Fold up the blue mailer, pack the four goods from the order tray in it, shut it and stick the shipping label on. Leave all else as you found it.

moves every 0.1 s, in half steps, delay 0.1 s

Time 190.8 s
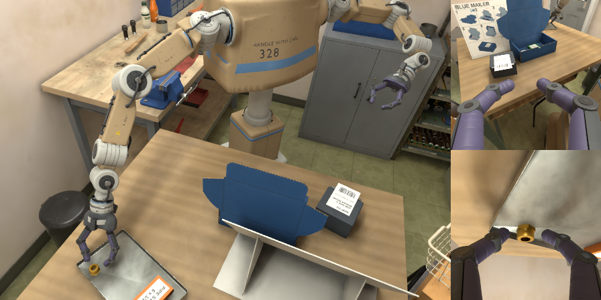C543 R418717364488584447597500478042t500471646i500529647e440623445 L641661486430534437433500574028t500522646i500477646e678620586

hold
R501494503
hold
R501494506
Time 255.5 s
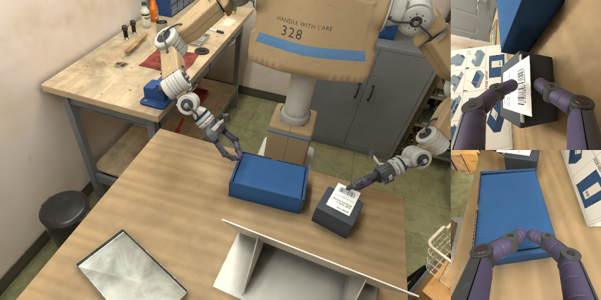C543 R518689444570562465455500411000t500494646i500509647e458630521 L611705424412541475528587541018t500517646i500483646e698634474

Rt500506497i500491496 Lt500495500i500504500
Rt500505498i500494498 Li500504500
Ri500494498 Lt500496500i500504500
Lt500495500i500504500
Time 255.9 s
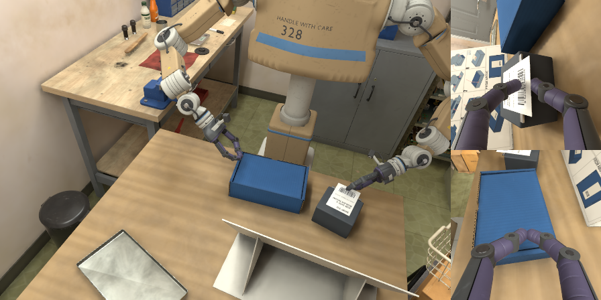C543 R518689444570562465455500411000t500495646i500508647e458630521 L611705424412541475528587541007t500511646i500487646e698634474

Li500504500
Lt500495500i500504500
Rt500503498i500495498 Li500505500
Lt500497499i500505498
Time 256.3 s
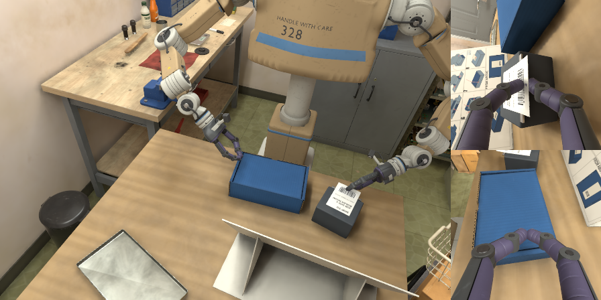C543 R518689444570562465455500411000t500495646i500508647e458630521 L611705424412541475528587541001t500508646i500490647e698634474

Lt500494497i500510495
Lt500491495i500514493
hold
Lt500491495i500515493
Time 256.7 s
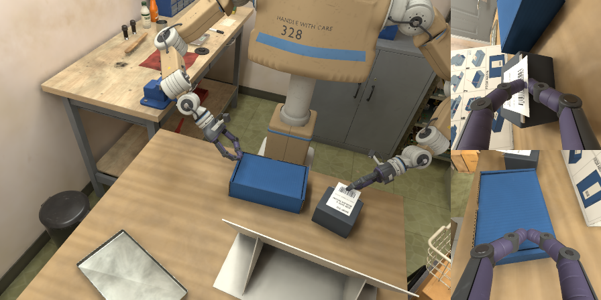C543 R518689444570562465455500411000t500494646i500508647e458630521 L611705424412541475528587541000t500506646i500492646e698634474

L502498504t500491496
L503496507
Rt500503498i500496498 L505490510
L509480515
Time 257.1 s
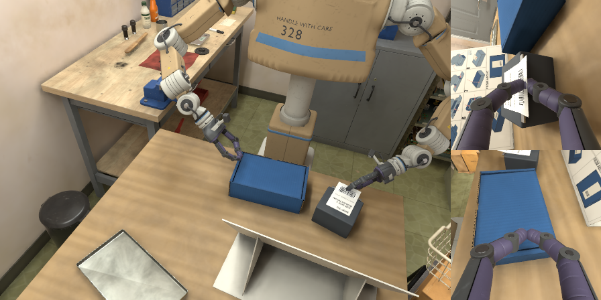C543 R518690444570562465455500411000t500494646i500508647e458630521 L611704424412540474528587541000t500505645i500492646e698634474

L513462520
L511446521
Rt500503499 L497436520500496500500
L479434518500492500500
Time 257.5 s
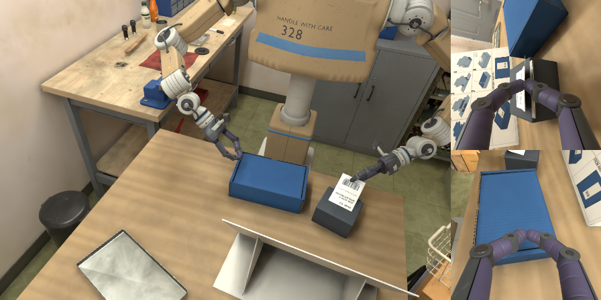C543 R518689445570562465455500411000t500494646i500507646e458630521 L613696428413541474529587541000t500505645i500493646e703628476

L452446520499486502500
L430462522499478502500
L413474523500472500500
L404482525500472500500
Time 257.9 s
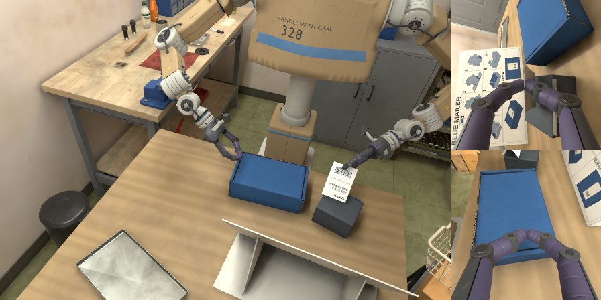C543 R518690444570562465455500411000t500494646i500507646e458630521 L604687431416541465524587544000t500505645i500493646e705627479

Rt500502498i500497498 L400486528500476500500
L402492526498480499500
L400498528498486499500e405578540
Ri500497499 L404502530e407562529
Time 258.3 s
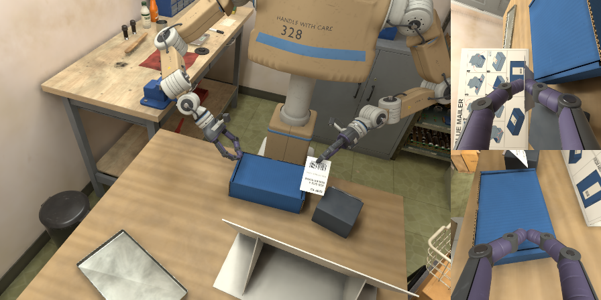C543 R518689445570562465455500411000t500494645i500507646e458630521 L581684436424541450515587548000t500505645i500493646e690646489

L403504531e405552528
L406504531e405542528
L413504531e410530524
L425502526e423520518
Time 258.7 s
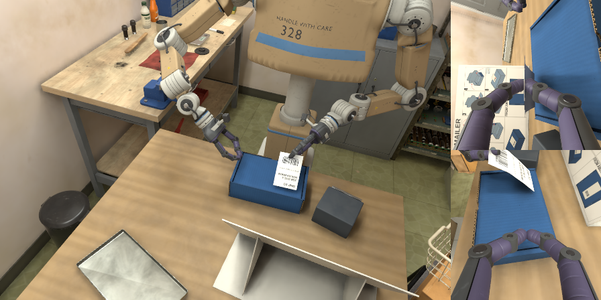C543 R517689445570562465455500411000t500494645i500507646e458630521 L560686442425541449515587548000t500505645i500493646e669657496

L446500518
L469500512
L489500507
L498498503
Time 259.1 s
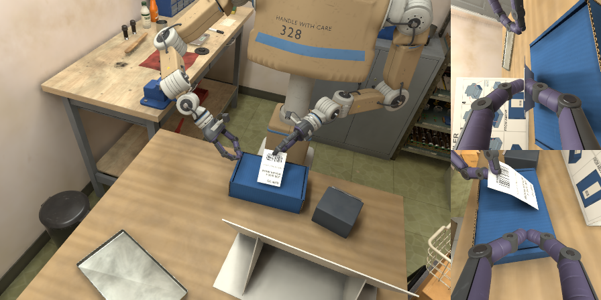C543 R517690445570562465455500411000t500494645i500507646e458630521 L549686446425541449515587548000t500505645i500493646e657660499

hold
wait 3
L504498500
L506498501
Rt500503499 L506498501
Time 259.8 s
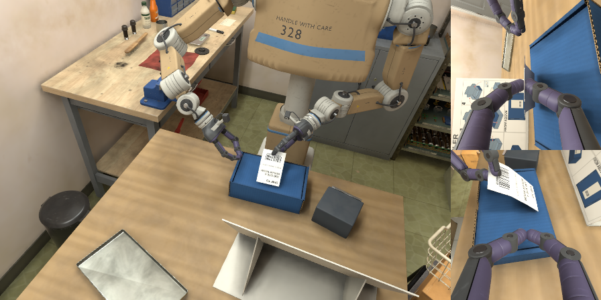C543 R517690445570562465455500411000t500494645i500507646e458630521 L549686446425541449515587548000t500505645i500493646e656660499

hold
hold
hold
L502504501
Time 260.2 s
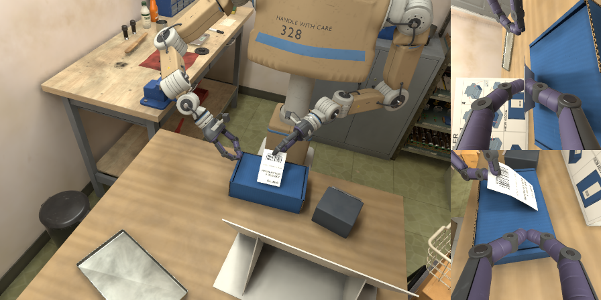C543 R517690445570562465455500411000t500494645i500508646e458630521 L549687446425541449515587548000t500505645i500493646e657660499

L502510501
R509498496500498500500 L505520503
R518502486500496500500 L506528509502500501500
R543510465500490500500 L507532511507500500500
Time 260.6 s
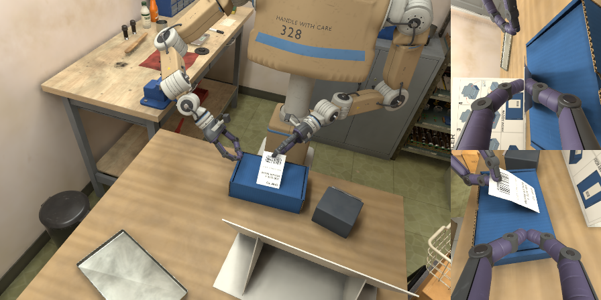C543 R518690444571561465456500410000t500494645i500508646e458630520 L549690446425541449515587548000t500505645i500493646e656660499

R566518447500486500500 L505530510511500497500
R579526448499490502500 L506526506515500495500
R584532460 L505520503519500493500
R566538477 L502514504520500494500
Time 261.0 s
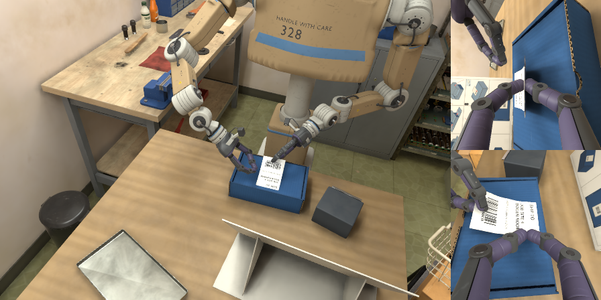C543 R532695434574561471463500407000t500494645i500508646e468632506 L550697448426548453517581556000t500505645i500493646e656660499

R542540489 L501508503519500495500
R521534497500500500500 L500506500515500495500
R506522501 L500504500509500496500
L500500500506500499500
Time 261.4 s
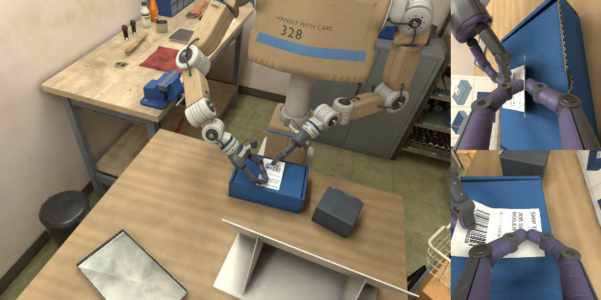C543 R540702431574561471463500407000t500494645i500508646e478635500 L550699448428555458519574565000t500505645i500493646e655661497

R500504507t500508497i500489495 L499498502
R504494517t500514493i500480490e484500511
R507484530t500516492i500477488
R511484540
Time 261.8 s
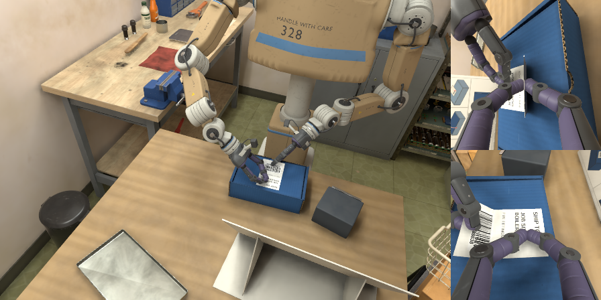C543 R541702433574561471463500407000t500495645i500507645e477635501 L550700447428557460520572566000t500505645i500493646e655661497

R513496543
R509510531
R506518518t500516493i500477488
R505514508
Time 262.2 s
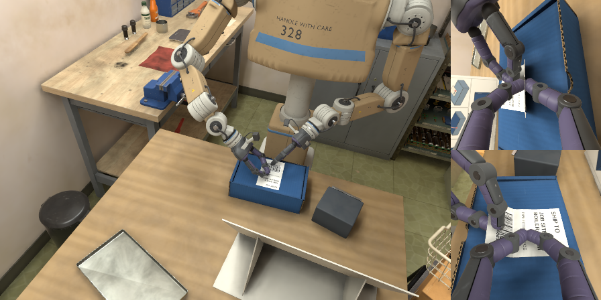C543 R542703440573561471463500407000t500496645i500506646e473638508 L550700448428557460520572566000t500505645i500493646e655661497

R502508504
R502510504t500515492
R502512504
hold
hold
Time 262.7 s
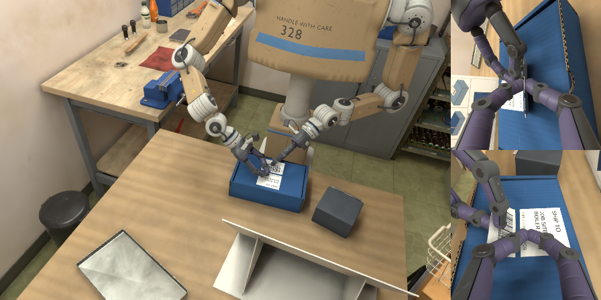C543 R542703440574560471463500407000t500497645i500507646e474638508 L550700448428557460520572566000t500505646i500493646e655661496

Lt500496498i500507497
L500494500503500499500t500499500i500500501
L501494498t500502500i500498500
L499494497506500499500t500504500i500496500
L499494497506500499500t500509500i500492500
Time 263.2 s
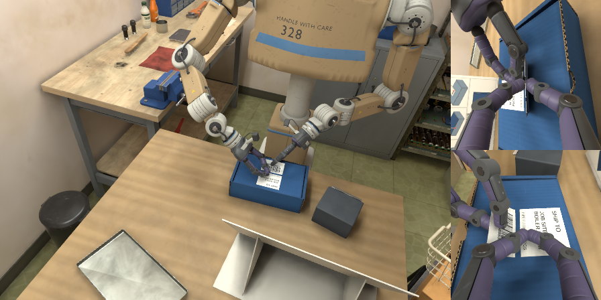C543 R542703440574560471463500407000t500497645i500507646e474638508 L550700447429558461520571568000t500507646i500492646e655661496

L499494497506500499500t500509500i500494500
L501496498509500496500t500508499
L502498501515500495500t500506500i500498500
L501498503518500494500
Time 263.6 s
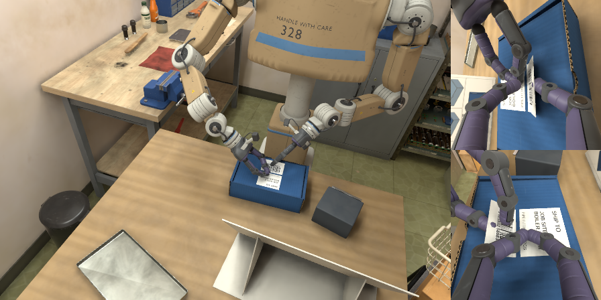C543 R542703440574560471463500407000t500497645i500507646e474638508 L550699447430562464522566572015t500517646i500486646e654661494

L502498504519500495500
L503496507518500494500t500500501
L504496509515500495500t500499500
L504496512
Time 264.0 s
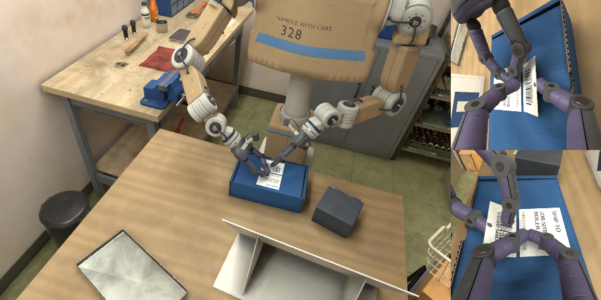C543 R542703440574560471464500407000t500497645i500507646e474638508 L550699447432568472523557579017t500519646i500485646e651661492

L505496515503502499500t500499499e502498497
R503498502500500500500 L502498501500500500500t500499500e497500498
L501496498500500500500
hold
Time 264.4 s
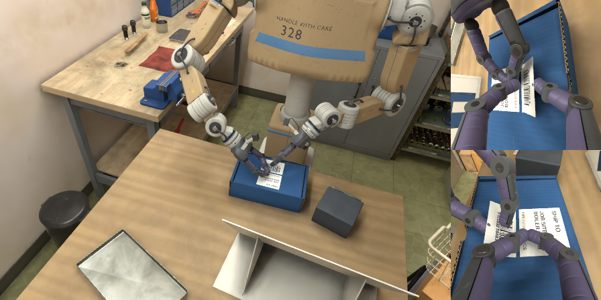C543 R543703440574560471464500407000t500497645i500507646e473638508 L550699447433569474524554581015t500516646i500485646e651661492

hold
hold
Lt500499500
hold
R502500501
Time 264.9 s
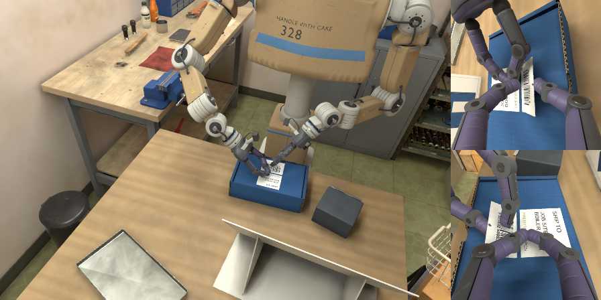C543 R543703440574560471464500407000t500497645i500507646e474638508 L550699447433569474524553581014t500516646i500485646e650661492

R502504501
R501506503
R501510503
hold
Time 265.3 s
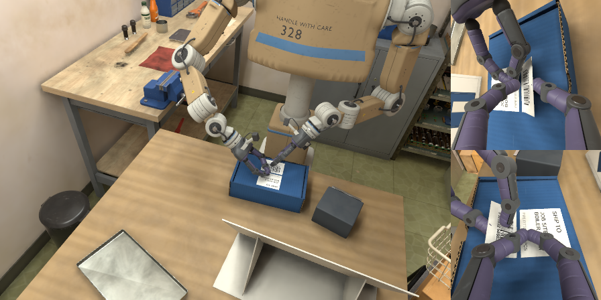C543 R543703440575560471464500407000t500497645i500507646e474639508 L550699448433569474524553581013t500515646i500485646e650661492

hold
L500498500503500499500
L500498500506500499500
L500500500511500497500
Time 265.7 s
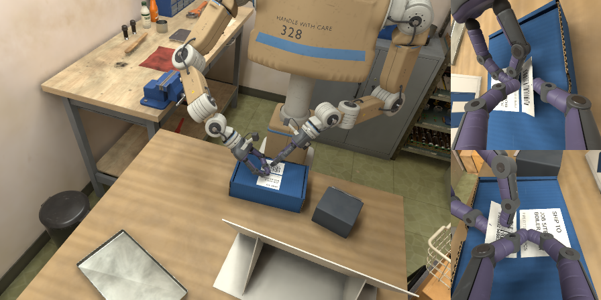C543 R543703440575559471464500407000t500496645i500507646e474639508 L550699448433570474524553581013t500515646i500485646e650661491

L500500500517500496500
L500500500518500494500t500501500
L500500500519500495500
L500500500520500494500
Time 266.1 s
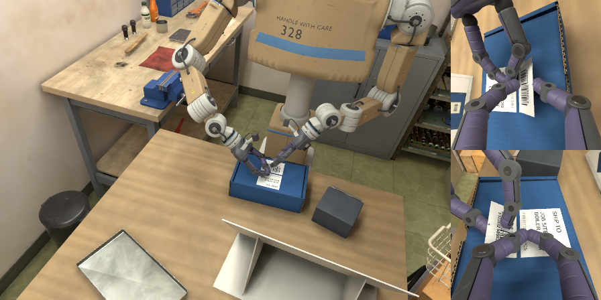C543 R543703440575559471464500407000t500496645i500507646e474639508 L550700447434573481525545586013t500515646i500485646e645661490

L502498501519500495500
L501498503517500496500
L503498507
L504496509504500498500
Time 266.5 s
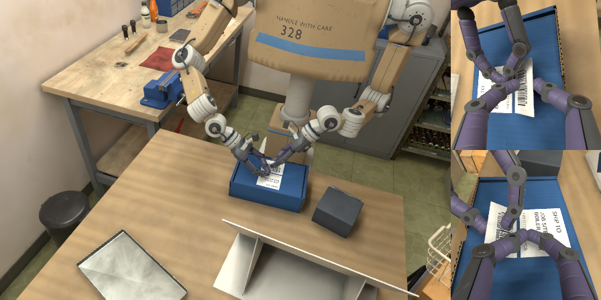C543 R543703440575559471464500407000t500496645i500507646e474639508 L550700448437577491526532591014t500516646i500485646e637661488

L505496510
L505496510
L505496510
L504498512
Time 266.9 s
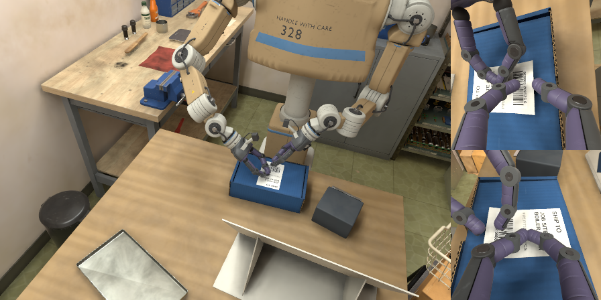C543 R543703440575559471464500407000t500496645i500507646e474639508 L550700450438578493526529592014t500516646i500485646e637661489

L504498509
L503496507
hold
hold
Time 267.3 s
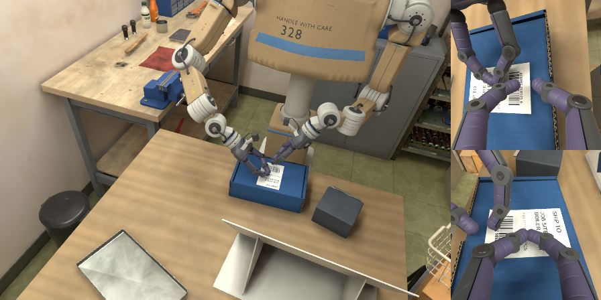C543 R543703440575559471464500407000t500496645i500507646e474639508 L551700451438578493526529592014t500516646i500485646e637661491

hold
L520498494492500502500
L539496487483500504500
L555494483479502508500
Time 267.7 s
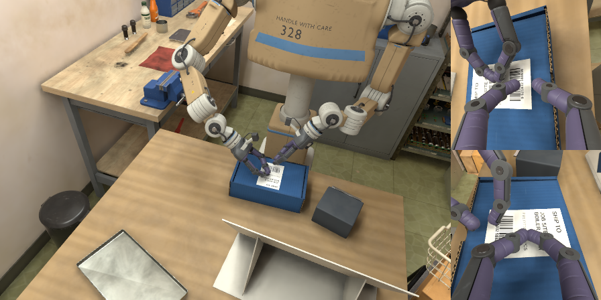C543 R543703440575559471464500407000t500496645i500507646e474639508 L553699450438578490526533591014t500516646i500485646e639661491

L562492480473502509500
R502508501 L558496479474500508500
R503508502 L547504482480500506500
R506506501501500506500 L528516489488500504500
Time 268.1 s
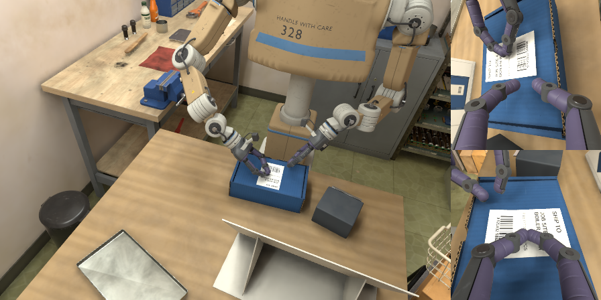C543 R543703440575559471464500407000t500496645i500507646e474639508 L565699446434572478525549584014t500516646i500485646e655661496

R510504504 L511522497
R514504518502500504500 L503518502
R518504535 L504512500
R517504548 Lt500504502
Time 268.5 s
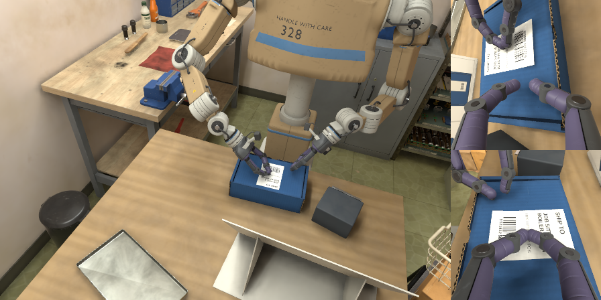C543 R544703441574561471464499407000t500497645i500507646e474639509 L567702445432569476525552582011t500512644i500485646e659660498

R514504546 Lt500506503
R510502522 L503506499
R500502493 Lt500508504
R492502467 Lt500509504
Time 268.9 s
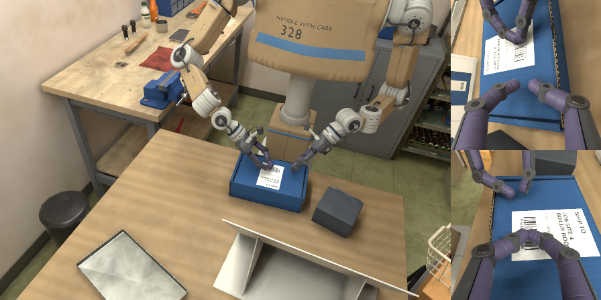C543 R546703448573562471464500407000t500496645i500507646e472641514 L567702445432569475524552582009t500511644i500485646e659660499

R487502449 Lt500510504
R485502441 Lt500511504
R484502443 Lt500512504
R484500446 Lt500513504
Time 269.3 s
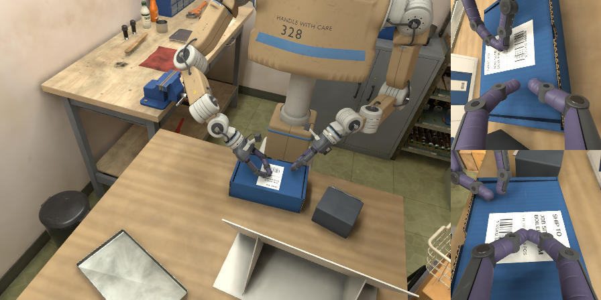C543 R543703437574561472464500407000t500496645i500507646e475638506 L567702445432569475524553582009t500511645i500485646e659660499

R485498453
R492492471 Lt500514504
R497488489 Lt500514505
R501488498 Lt500514505
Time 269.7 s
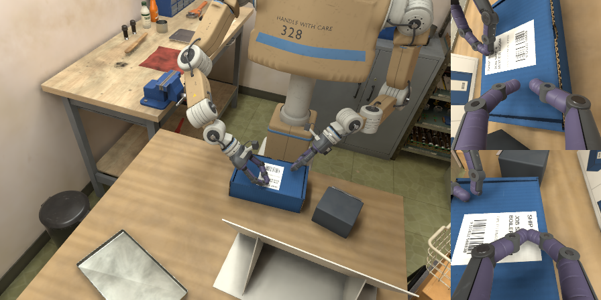C543 R541702429573562472464500407000t500496645i500507646e480634498 L567701444432569475524553582011t500513645i500485646e659660499

Lt500515505
R501496503
Lt500516504
R499496502t500515492 Lt500522504i500494500
R491490506t500505496i500487493 L506502501t500535502i500485500
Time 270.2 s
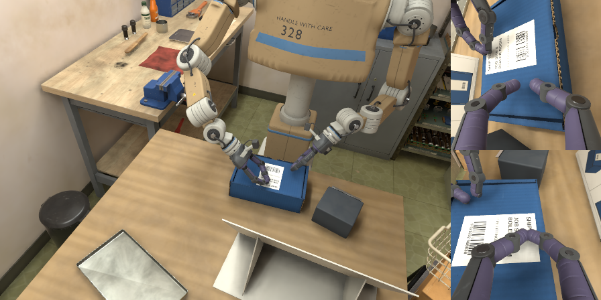C543 R541701429573562471464500407000t500496645i500507646e479634498 L567701444432569475524553582012t500513645i500485646e659660499

R483480513t500487500i500508499 L513494501498500499500t500537501
R467468527t500476501i500523501 L525486501496502500500t500536500
R453460541i500525502 L538480500493506503500t500530499
R444458557t500483500e434482553 L551476494486510508500
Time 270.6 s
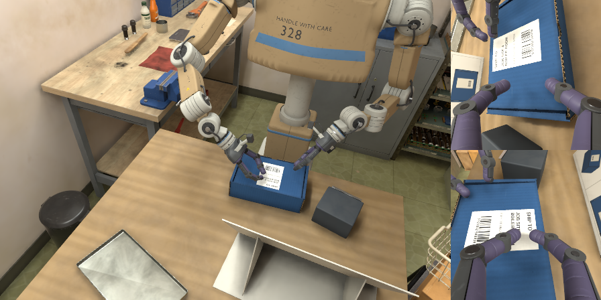C543 R535696433573562471463500407021t500480646i500518646e474634502 L570698443431567474524555580050t500538646i500471646e662660498

R440460562i500508500 L558474489478514512500t500511500
R438462570 L567476487474518515500t500501500
R437462571t500500501 L568476486472520518500t500489501
R436462569t500501501 L569478484471520520500t500481501
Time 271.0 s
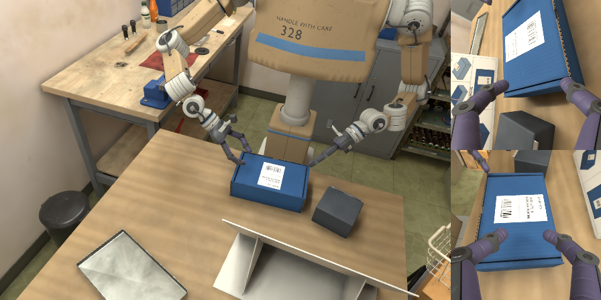C543 R522688446573562471463499407045t500469645i500530647e460630516 L582692441422557472526569568065t500552645i500470646e676655499

R436462569 L569478484471520520500t500482500
R439464568 L561480486473518516500t500488500
R444468560 L552482488477514514500t500494500
R458476545 L539486491484510511500
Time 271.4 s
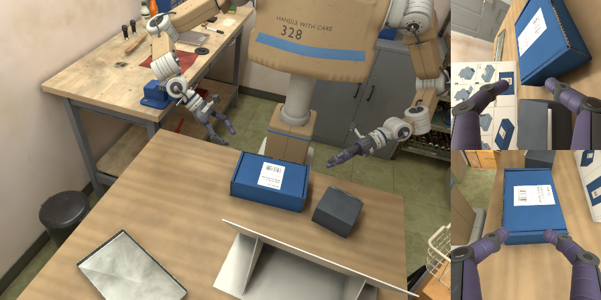C543 R509682459573562471463499407044t500470646i500530647e450622532 L594688437413542474525583551047t500533646i500470646e689647499

R474484531 L525492494490506508500
R488492516 L511496497
L504498500
hold
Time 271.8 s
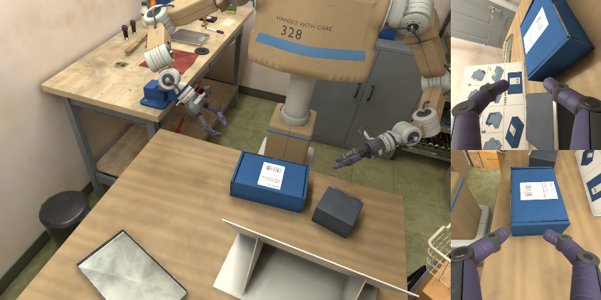C543 R503678466573562471464500407044t500470646i500530647e447618539 L600686436410535475522588542044t500531646i500470646e692645498

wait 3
R503496502 L501498503
R504496500 L498498503
hold
hold
